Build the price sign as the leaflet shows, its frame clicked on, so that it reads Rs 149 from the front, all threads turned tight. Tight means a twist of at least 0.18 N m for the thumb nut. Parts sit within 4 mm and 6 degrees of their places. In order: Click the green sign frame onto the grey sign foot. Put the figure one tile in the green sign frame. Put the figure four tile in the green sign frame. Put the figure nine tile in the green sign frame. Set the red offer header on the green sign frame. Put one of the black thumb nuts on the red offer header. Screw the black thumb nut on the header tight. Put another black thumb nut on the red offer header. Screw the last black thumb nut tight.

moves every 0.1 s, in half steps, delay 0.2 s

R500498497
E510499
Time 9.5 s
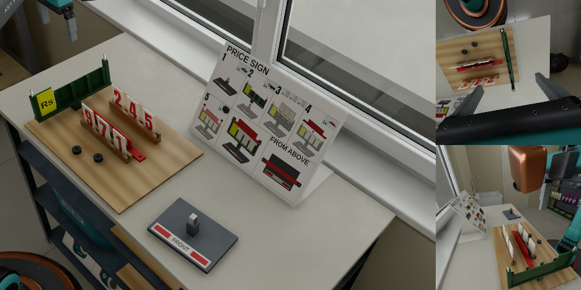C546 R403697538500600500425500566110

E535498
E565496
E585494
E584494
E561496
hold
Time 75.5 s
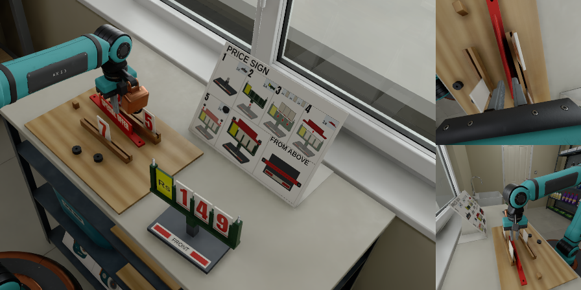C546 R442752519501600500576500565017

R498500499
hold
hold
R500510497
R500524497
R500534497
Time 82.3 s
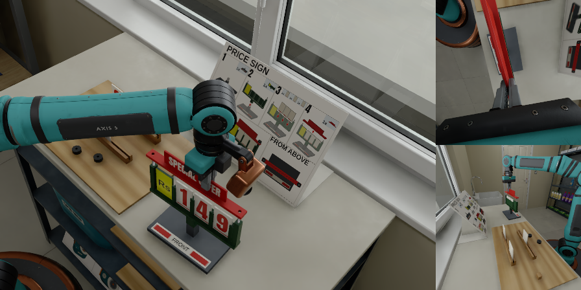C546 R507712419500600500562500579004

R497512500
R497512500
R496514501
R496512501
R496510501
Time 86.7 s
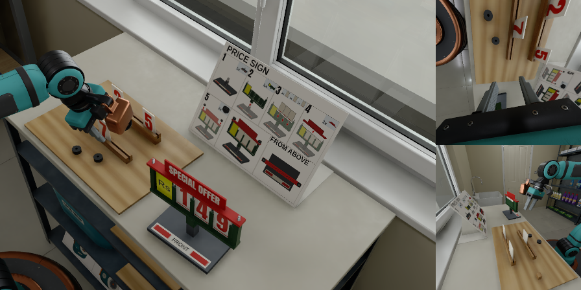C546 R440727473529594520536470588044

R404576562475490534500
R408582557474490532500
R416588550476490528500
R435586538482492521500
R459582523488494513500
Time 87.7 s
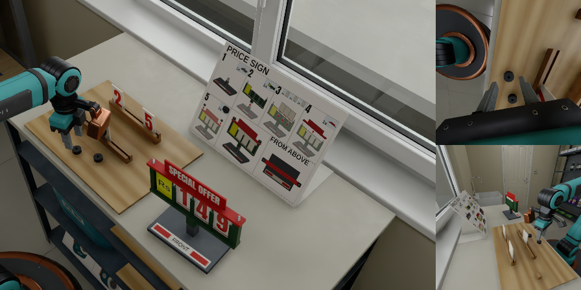C546 R413757491500600500531500595044

hold
R500508500500506500500
R500518500500510500496
R500530500500512500500
R500534500500508500495
R500538500
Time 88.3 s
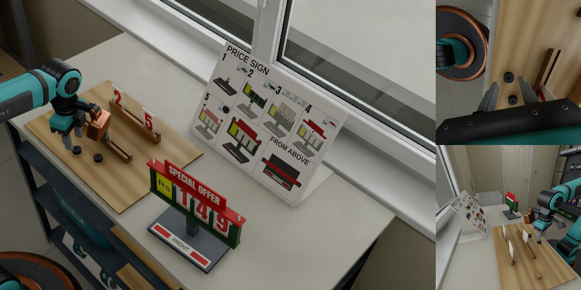C546 R413759491500600500533500594040

R500536500500502500500
R499524498
R499510498
hold
R499500498500500500464
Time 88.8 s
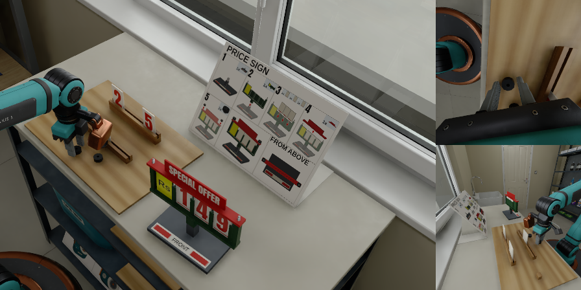C546 R413767491500600500537500593035

hold
hold
hold
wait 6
R499474498
R501446497
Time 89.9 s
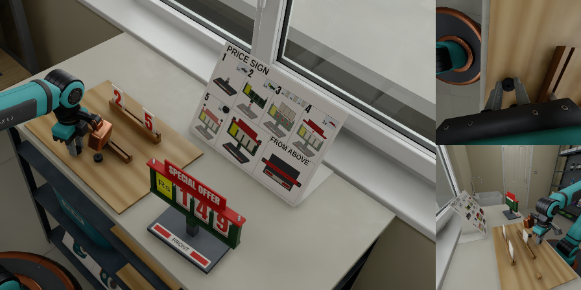C546 R413767491500600500537500593024

R506422493504492499500
R515414490507484495500
R531414480511474489500
R543418472516470484500
R554426465516466478500
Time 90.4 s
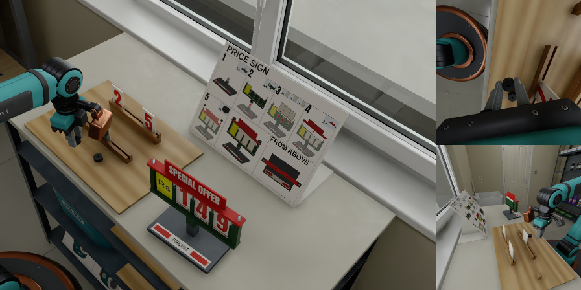C546 R415754490501600502532497595024

R560432460515466476500
R568432454510466476500
R574432448503464479500
R577432440497462482500
R581432436490460484500
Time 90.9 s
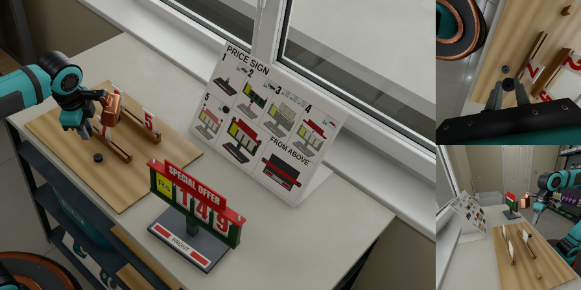C546 R428739482514598514505485599024

R585434434487460487500
R586436431485458488500
R587440430486458489500
R587442430483460492500
R582446432482462498500
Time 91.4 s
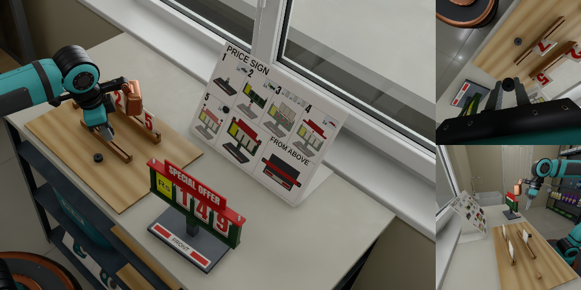C546 R445725468519597513473492596024

R577452433480462507500
R572458438482464516500
R568464438482466522500
R567468438484466523500
R566478441487468523500
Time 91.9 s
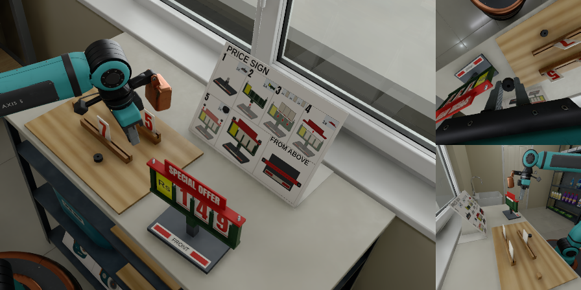C546 R463714454513599506447502585024

R551500455491474516500
R531524471495484509500
R512526487497492503500
hold
hold
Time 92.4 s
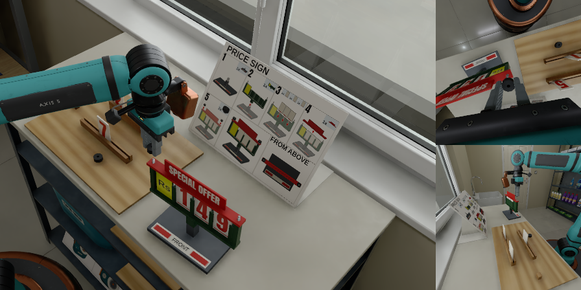C546 R474713444500600500431500573024

hold
hold
hold
R497498500
hold
R496498502
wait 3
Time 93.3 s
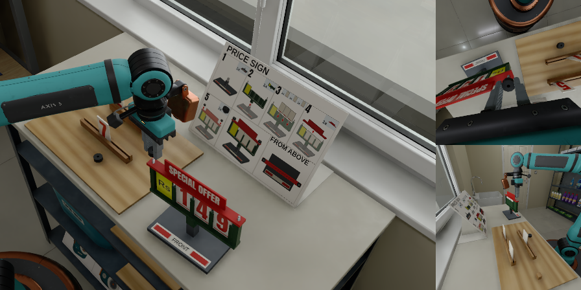C546 R474714444500600500431500572024

hold
R497502497
R496506496
R496510496
R496512499
R496512499
R497512500
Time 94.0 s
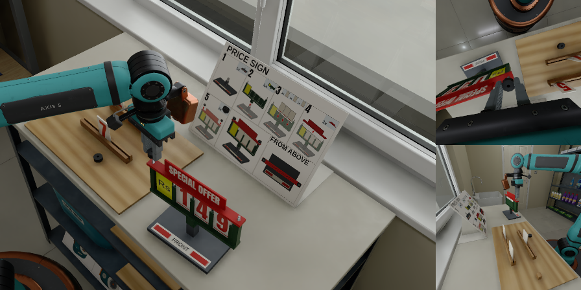C546 R474716444500600500431500572024

R499512499
R499512499
R499512499
R497512500
R497512500
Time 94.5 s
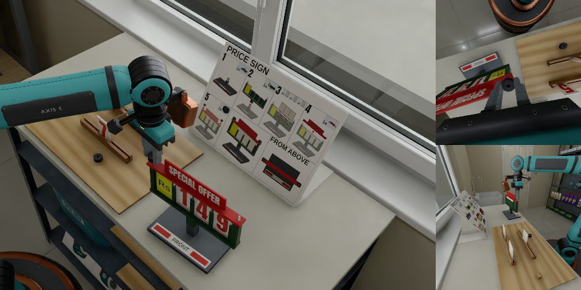C546 R474719444500600500431500572024

R497508500
R497498500
hold
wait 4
R497498500500546500500
R497498500500592500500
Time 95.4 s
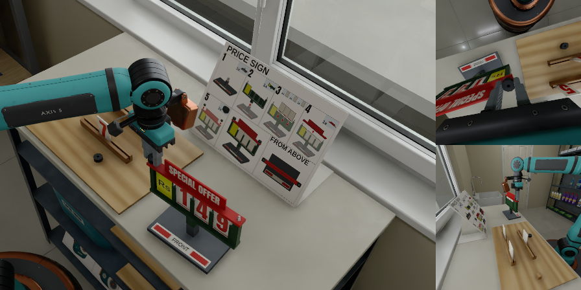C546 R474720444500600500431500572024

R497498500498628499500
R497498498498636499500
R496498499498638499500
R498498498498636500500
R498498498498636500500
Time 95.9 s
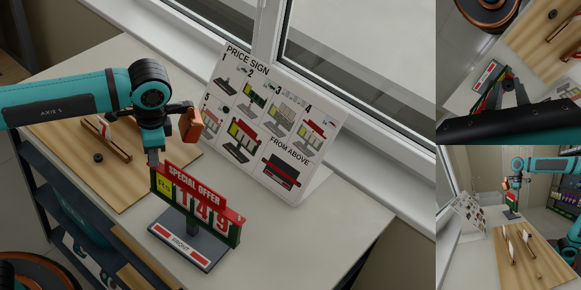C546 R474720444500600500488500599024

R497498497498636501500
R496498497498638501500
R497498497498638501500
R497498498499638502500
R495498496499638502500
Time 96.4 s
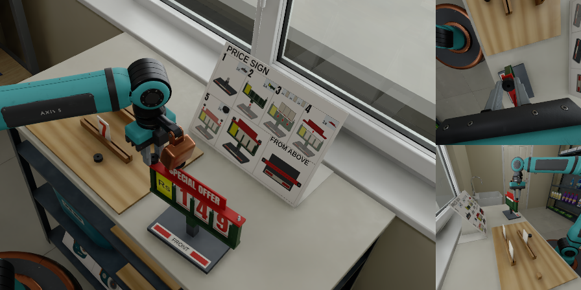C546 R474720444500600500579500561024

R495498497500638502500
R496498496500638502500
R495498497498638502500
R495498498499630503500
R495498496499592503500
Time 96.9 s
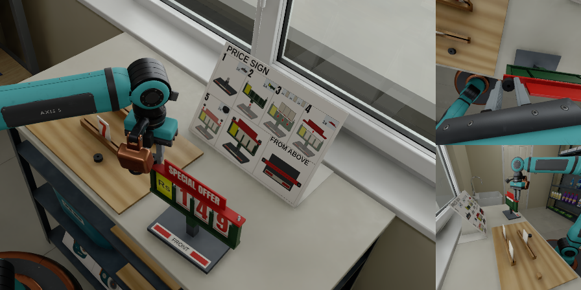C546 R474720444501600500592499462024

hold
hold
hold
hold
R494498498502484501510
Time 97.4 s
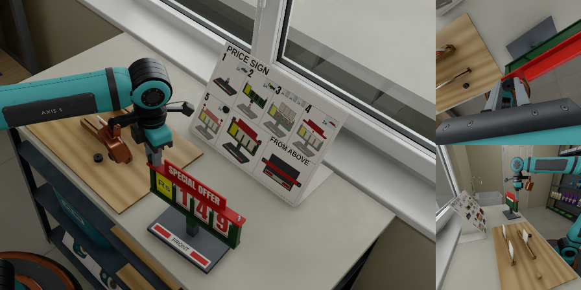C546 R474720444500600500553500415024

R496498500502464501500
R498498499500428500500
R500498500499398502500
R500498500500376500500
R497498500500368500500
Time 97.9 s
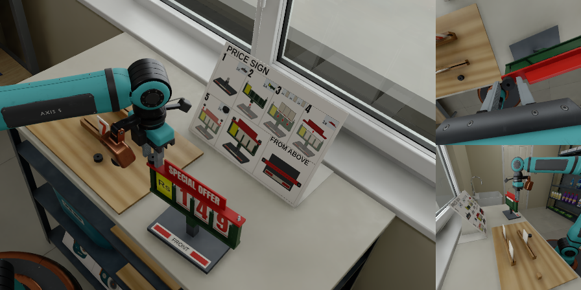C546 R474720444500600500574500433034

R497498499500366500500
R496498499500368500500
R498498500500368500500
R498498500500368500500
R498498499500366500500
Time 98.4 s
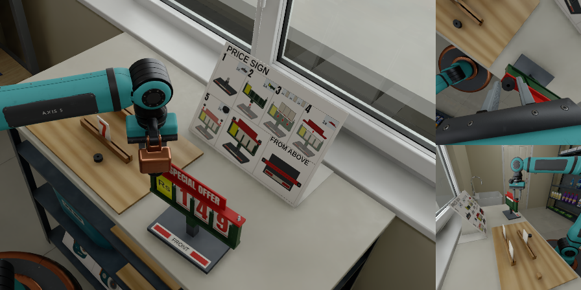C546 R474721444499600500597501525034

R496498500501366498500
R496496499501368499500
R497496499502368499500
R497498499500368500500
R498498500500366500500
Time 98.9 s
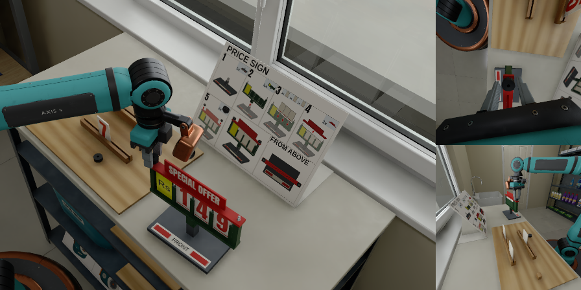C546 R474720444500600500530500595034

R498498498500366500500
R498498500502368500500
R498498499502368501500
R498498499502368501500
R499498499500366500500
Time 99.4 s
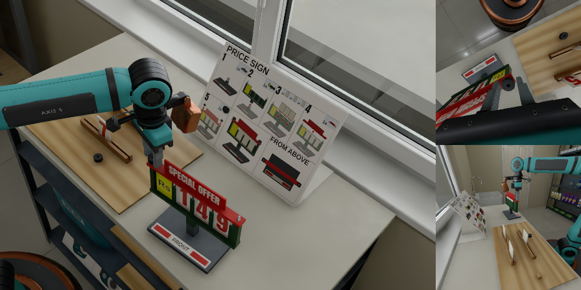C546 R474720444500600500435500576034

R497498499500368500500
R497498499500368500500
R498496498500368500500
R498498500500366500500
R498498500500366500500
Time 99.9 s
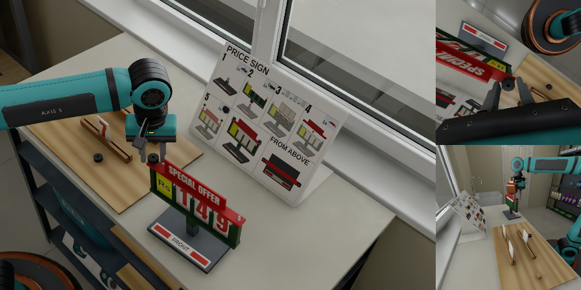C546 R474721444500600500401500486034

R497498501499368502500
R498498499499368502500
R497498500500368500500
R497498499500398500500
R497496499500442500500
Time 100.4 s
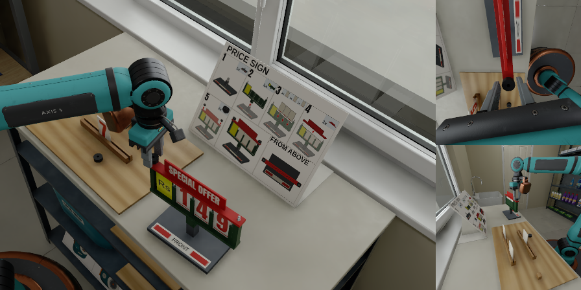C546 R474721444500600500459500409034

hold
hold
hold
R496498500500502500466
hold
hold
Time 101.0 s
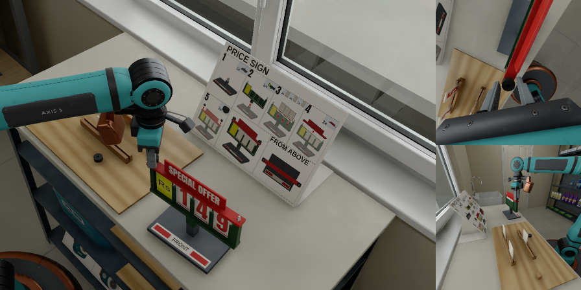C546 R474720444500600500494500400034

hold
hold
R498498498500532500500
R498498498500578500500
R498498498500616500500
R498498499500632500500
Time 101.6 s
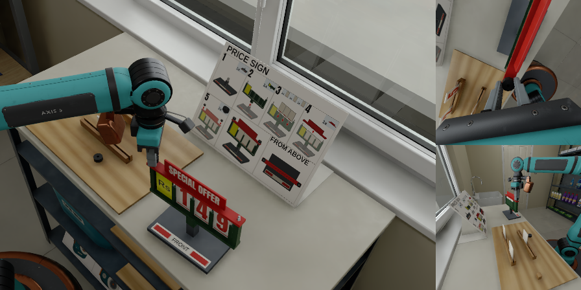C546 R474720444500600500489500401025

R497498499500636500500
R497498500500636500500
R497498500500636500500
R498498499500636500500
R498498499498636499500
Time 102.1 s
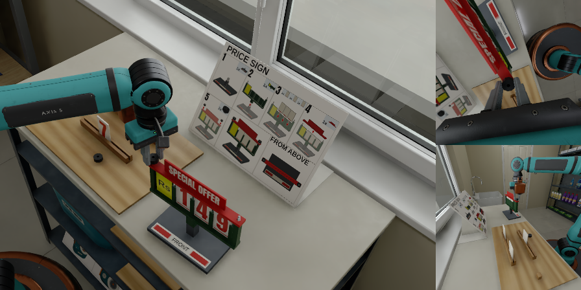C546 R474720444500600500413500451025

R498498500498636500500
R498498500500628500500
R497498499500600500500
R497498499500570500500
R497498500500552500500
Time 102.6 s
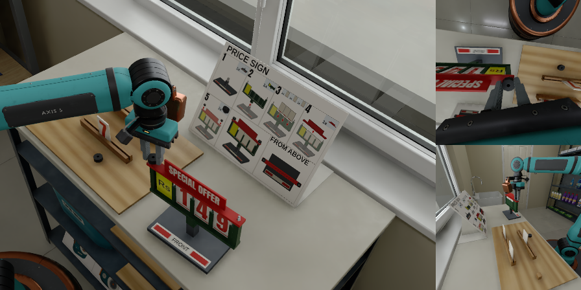C546 R474720444500600500413500549024

R497498500500546500500
R497498500500544500500
R498498499500546500500
R498498499500570500500
R498498499500600500500
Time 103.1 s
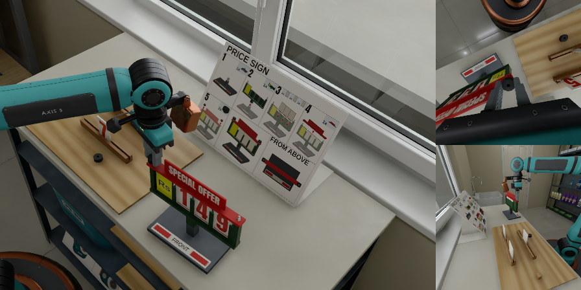C546 R474720444500600500443500582024

R498498499500624500500
R498498499498632499500
R498498500498636500500
R498498498500636498500
R497498499499636498500
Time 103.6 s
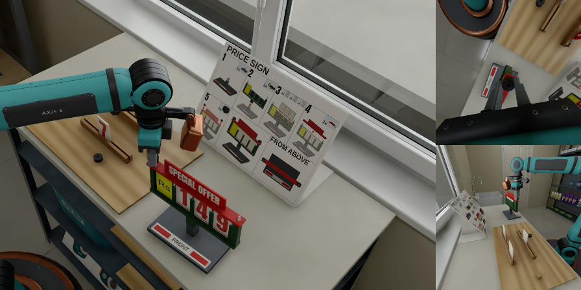C546 R474720444499600500513500599024

R497498499499636498500
R497498500499636501500
R498498499499636502500
R498498499500636500500
R498498500500638500500
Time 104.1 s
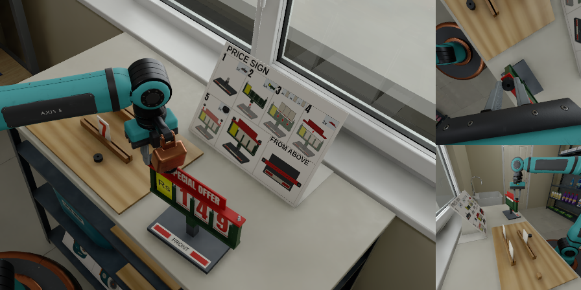C546 R474721444500600500592500539024

R498498500500638500500
R498498498500636500500
R497498499500626500500
R497498500500586500500
hold
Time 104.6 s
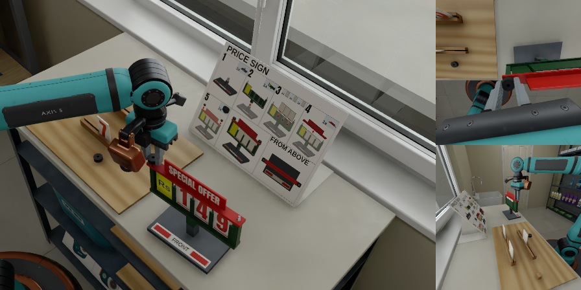C546 R474721444500600500580500441024

hold
hold
hold
R498498499500486500510
R498498499500466500500
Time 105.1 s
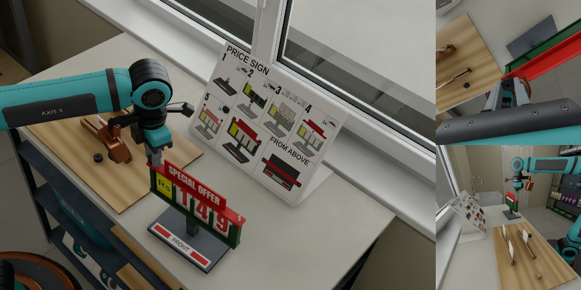C546 R474721444500600500553500415024

R498498499500428500500
R497498500500396500500
R497498500500376500500
R497498500500370500500
R497498499500368500500
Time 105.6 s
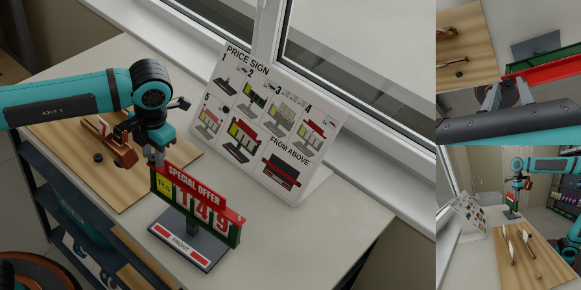C546 R474721444499600500579500439034

R498498499500366500500
R496498498500366500500
R496498499500368500500
R496498499503368499500
R498498499503368499500
